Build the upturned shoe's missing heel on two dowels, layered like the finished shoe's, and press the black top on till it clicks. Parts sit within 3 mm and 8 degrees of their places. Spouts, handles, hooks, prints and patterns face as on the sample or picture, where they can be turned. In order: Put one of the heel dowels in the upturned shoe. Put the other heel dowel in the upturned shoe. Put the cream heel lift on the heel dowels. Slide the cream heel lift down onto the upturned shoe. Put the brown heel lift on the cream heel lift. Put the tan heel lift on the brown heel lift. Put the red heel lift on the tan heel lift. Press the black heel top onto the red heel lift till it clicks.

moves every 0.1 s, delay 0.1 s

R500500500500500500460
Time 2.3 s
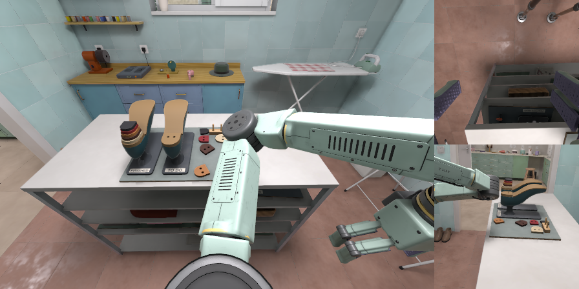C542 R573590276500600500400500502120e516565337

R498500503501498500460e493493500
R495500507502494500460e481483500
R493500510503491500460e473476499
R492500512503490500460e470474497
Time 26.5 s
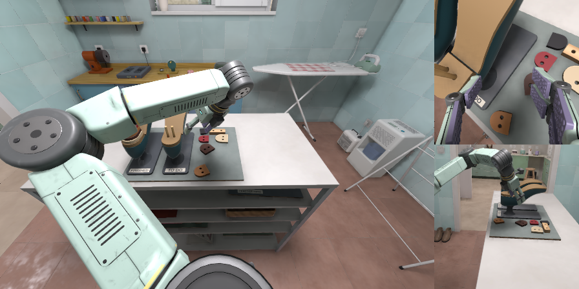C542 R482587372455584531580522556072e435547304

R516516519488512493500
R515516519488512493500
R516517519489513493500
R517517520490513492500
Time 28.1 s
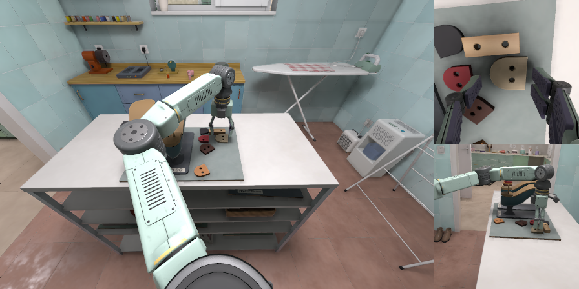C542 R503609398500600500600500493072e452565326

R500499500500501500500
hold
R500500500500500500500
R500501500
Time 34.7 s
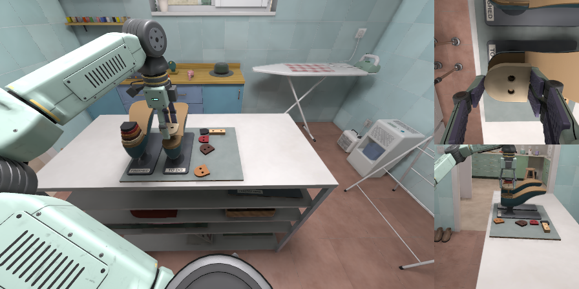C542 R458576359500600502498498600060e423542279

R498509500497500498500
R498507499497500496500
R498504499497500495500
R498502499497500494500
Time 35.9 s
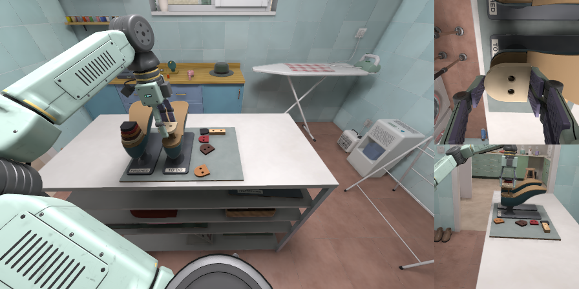C542 R457574359510599498498502600059e422544280

hold
R499502498
R499503499
R499503500
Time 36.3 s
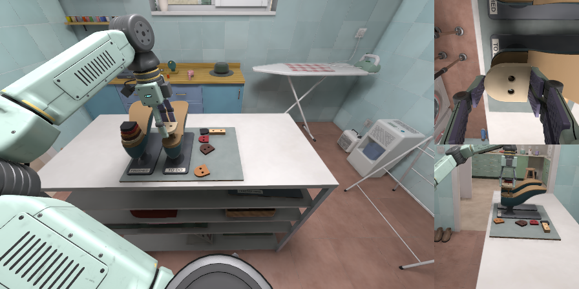C542 R457574358511599498498502600059e422544279

R500503501
hold
hold
R501503501
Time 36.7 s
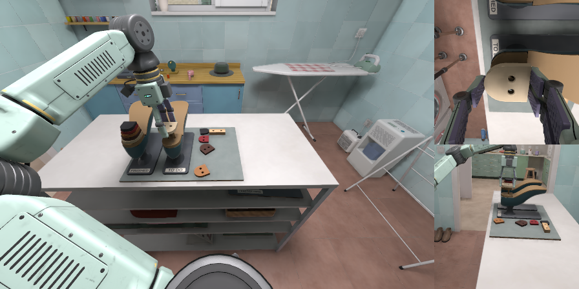C542 R457574358510599498498502600059e422544280

R501503502500502500500
R501503503
R501503503500502499500
hold
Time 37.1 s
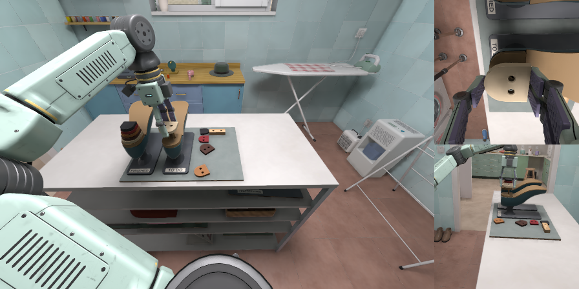C542 R458574359511599498501502600059e422544281

R500503500499501500500
hold
hold
hold
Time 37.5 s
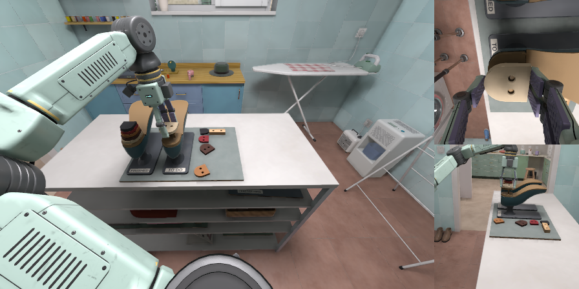C542 R458575359511599497502503600059e422545281

R500501500
R500504500
R500508500500499500500
R500509501
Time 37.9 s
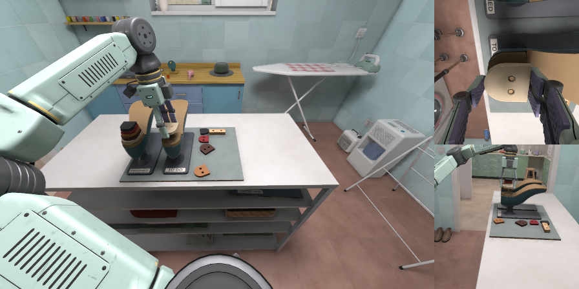C542 R458576359511599497501502600059e422545281

R500508500500499500500e497507500
R500505500
hold
hold
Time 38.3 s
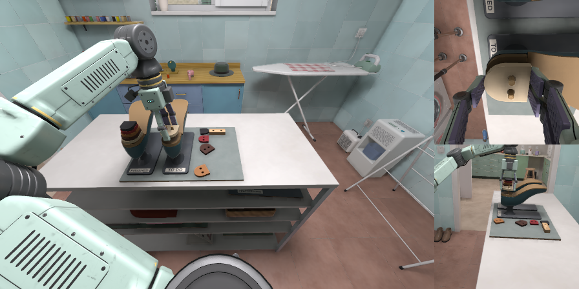C542 R458578359511599498500502600059e421547281

R500500500500500500510
hold
hold
hold
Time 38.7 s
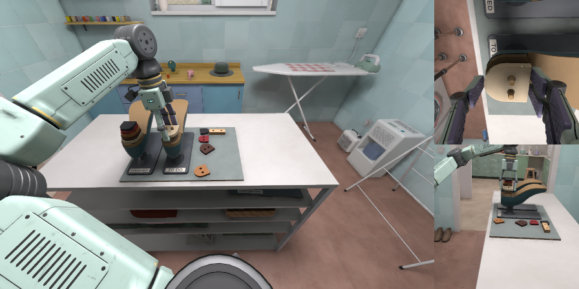C542 R458578359511599498500502600070e421547281

hold
hold
R500493500
R500487500
R500487502501499504500
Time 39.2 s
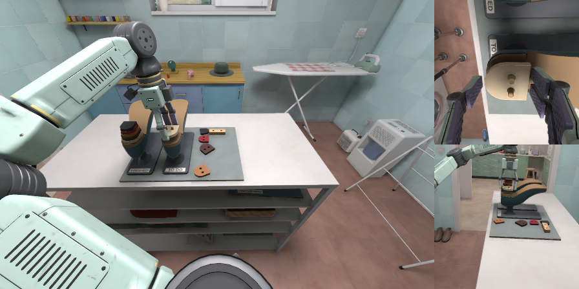C542 R458575359511599498500502600070e422546281

R500491504502499508500
R501496504502499508500
R501499503501499506500
hold
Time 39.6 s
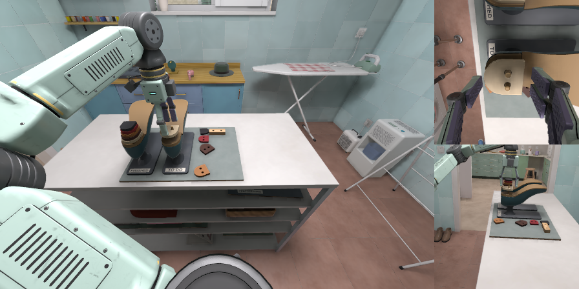C542 R458573361501600500498500600070e425541282

hold
R499500500
R499500500500500500460
R500500500500500500460
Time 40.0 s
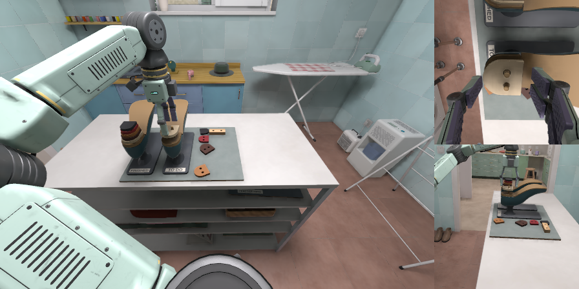C542 R458573361500600500498500600069e425541282

R500500500500500500460
R500500500500500500460
R500500500500500500464
hold
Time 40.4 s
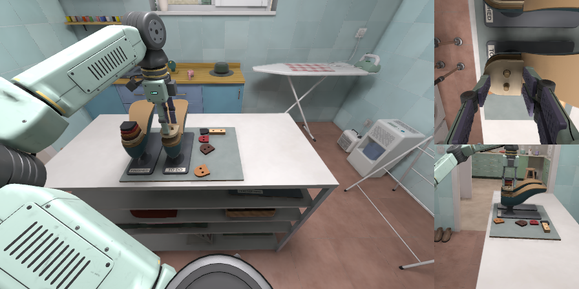C542 R458573361500600500498500600038e425541282

hold
hold
hold
hold
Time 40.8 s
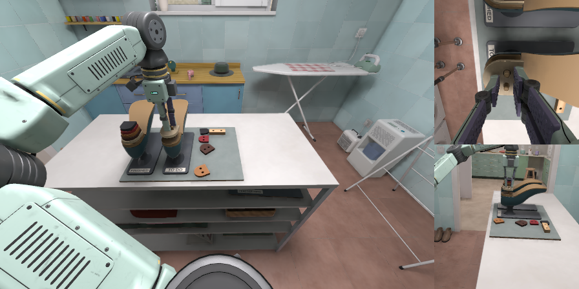C542 R458573361500600500498500600020e425541282

R500503500
R500509500
R500514500
R500517500
R500516500
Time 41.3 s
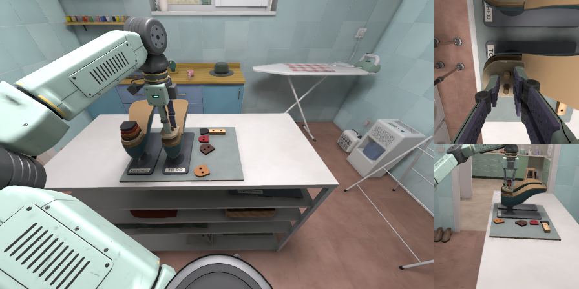C542 R458577361500600500498500600020e423543282

R500513500
R499508500
R499508500
R499508500499500500500
